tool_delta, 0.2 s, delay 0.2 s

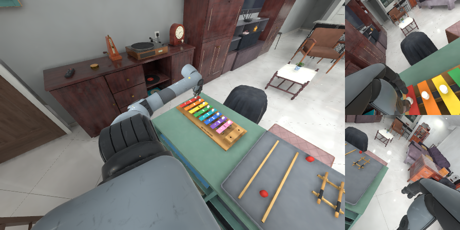R 488 211 -389, 0 100 0, 88 0 47, 96, tips 17 -13 122, 29 106 123, 6 107 125, -18 107 121. L 175 495 691, 0 100 -1, -66 -1 -76, 12, tips 17 -32 123, 25 -59 124, 6 -60 124, -13 -40 67. Base. Head 62 46. Camera 576, 0 72 70, 100 0 0

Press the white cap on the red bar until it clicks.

R500500500t500500500 L500500500500500500488t500494500i500506500m500508500r500500500 B500500500
